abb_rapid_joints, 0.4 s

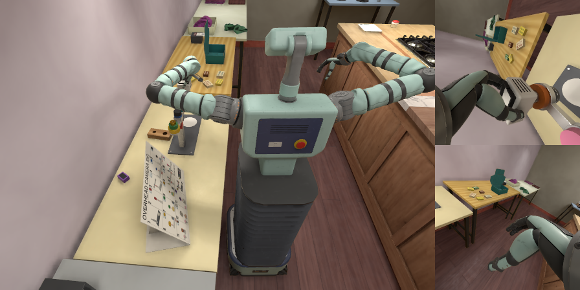R joints 79 111 -63 124 128 -53 47, 412 -294 1167, -5 40 -91, 99 13 0, 71, tips 13 -3 105, 17 81 105, 3 81 105. L joints 51 87 -43 107 75 -81 49, 522 449 1062, 5 47 -88, -99 10 0, 53, tips 14 -8 105, 18 -73 106, 4 -73 105. Torso joints 287. Base. Camera -711 260 1762, 71 0 -70, -1 -100 -1
T_ROB_R: MoveAbsJ [78.7,111.5,-63.5,124.0,128.2,-53.5,46.6], vmax, fine, tool0;
T_ROB_R: g_MoveTo 71.4;
T_ROB_R: Set_thumb [12.7,-2.9,104.5];
T_ROB_R: Set_index [17.3,81.3,105.2];
T_ROB_R: Set_middle [3.2,80.9,105.4];
T_ROB_L: MoveAbsJ [50.9,86.8,-42.9,107.0,75.0,-81.2,49.1], vmax, fine, tool0;
T_ROB_L: g_MoveTo 52.6;
T_ROB_L: Set_thumb [13.5,-7.6,104.8];
T_ROB_L: Set_index [18.0,-72.7,105.6];
T_ROB_L: Set_middle [3.6,-72.9,105.3];
Set_torso [287.0];
Set_base [0.0,0.0,0.0];

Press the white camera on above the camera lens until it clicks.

T_ROB_R: g_MoveTo 71.7;
T_ROB_R: Set_thumb [12.8,-3.1,104.5];
T_ROB_R: Set_index [17.2,81.5,105.2];
T_ROB_R: Set_middle [3.3,81.6,105.4];
T_ROB_L: MoveAbsJ [50.0,85.7,-43.6,107.2,72.7,-81.0,49.3], vmax, fine, tool0;
T_ROB_L: g_MoveTo 37.6;
T_ROB_L: Set_thumb [15.5,-46.7,93.5];
T_ROB_L: Set_index [16.8,-47.6,101.5];
T_ROB_L: Set_middle [4.2,-58.1,102.4];
